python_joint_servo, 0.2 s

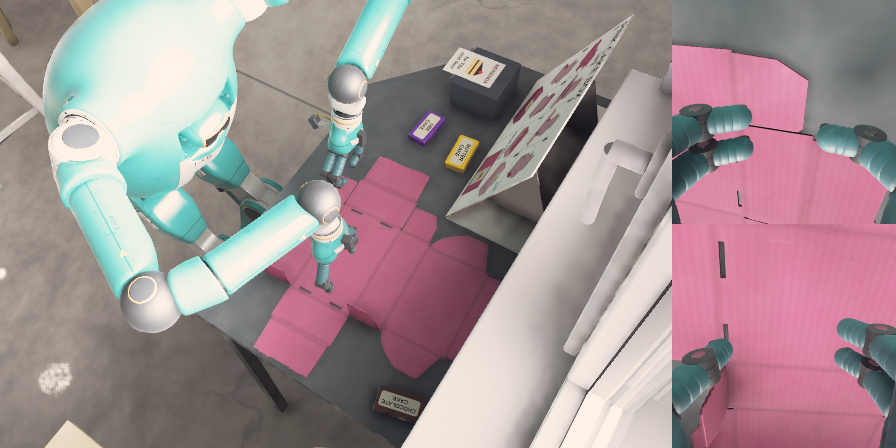R joints 108 57 -71 104 89 -88 -29, 512 -109 59, 1 2 -100, -17 99 2, 73, tips 0 -46 145, 12 45 146, -12 45 146. L joints 115 68 -88 129 89 -64 -3, 404 93 34, 1 -21 -98, -2 98 -21, 40, tips 0 30 130, 12 -28 131, -12 -27 131. Torso joints 343. Base. Camera 916 -529 1185, -35 38 -86, 84 53 -11
right.servo_j([1.883, 0.998, -1.241, 1.808, 1.556, -1.531, -0.506])
right.gripper.move(0.073)
right.move_thumb(0.000, -0.046, 0.145)
right.move_index(0.012, 0.045, 0.146)
right.move_middle(-0.012, 0.045, 0.146)
left.servo_j([2.001, 1.188, -1.535, 2.244, 1.548, -1.110, -0.056])
left.gripper.move(0.040)
left.move_thumb(0.000, 0.030, 0.130)
left.move_index(0.012, -0.028, 0.131)
left.move_middle(-0.012, -0.027, 0.131)
torso.move(0.343)
base.move(0.000, 0.000, 0.000)

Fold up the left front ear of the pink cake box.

right.servo_j([1.872, 0.947, -1.277, 1.824, 1.517, -1.515, -0.535])
right.move_thumb(0.000, -0.045, 0.145)
left.servo_j([1.966, 1.170, -1.559, 2.234, 1.496, -1.087, -0.049])
left.gripper.move(0.039)
left.move_thumb(0.000, 0.028, 0.129)
left.move_middle(-0.012, -0.028, 0.131)
